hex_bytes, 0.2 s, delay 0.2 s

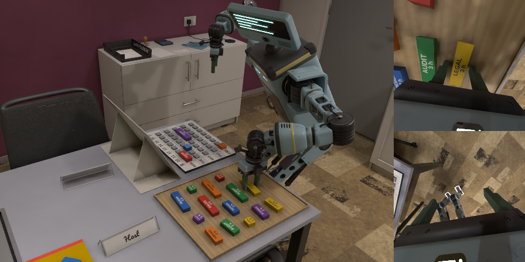R 128 715 2004, 1 100 -1, 16 1 99, 110. L 254 916 1173, 1 100 -1, 88 0 47, 48. Base. Camera 945, 2 50 87, 100 -4 0

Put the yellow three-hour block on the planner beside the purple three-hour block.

800800800800800800000800800800800800800D47800800800
